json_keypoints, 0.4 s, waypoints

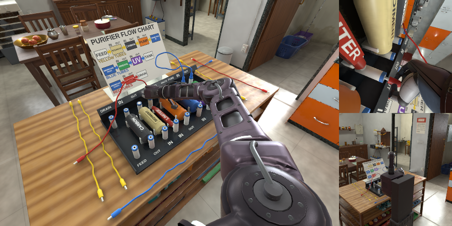R 671 -390 107, 83 -30 -46, 36 93 5, 2, tips 14 28 90, 15 48 92, 5 37 53, -9 36 47, -18 35 43. Base. Head -41 46. Camera 112 -56 616, 53 -45 -72, -65 -76 0
{"arm": {"points": [570.7, -353.5, 162.5, 666.8, -400.3, 106.8, 674.9, -379.6, 107.8], "thumb": [13.6, 28.0, 89.6], "index": [15.4, 48.2, 91.8], "middle": [5.2, 37.4, 53.2], "ring": [-8.5, 35.9, 46.9], "little": [-18.3, 35.2, 42.8]}, "base": [0.0, 0.0, 0.000], "head": [-0.710, 0.798]}

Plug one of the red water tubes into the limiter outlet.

{"arm": {"points": [566.8, -353.0, 162.4, 662.8, -398.3, 105.5, 670.1, -379.7, 106.5], "thumb": [17.0, 46.0, 79.3], "index": [19.3, 29.1, 77.7], "ring": [-8.8, 35.2, 47.4], "little": [-17.9, 35.3, 42.9]}, "base": [0.0, 0.0, -0.001]}
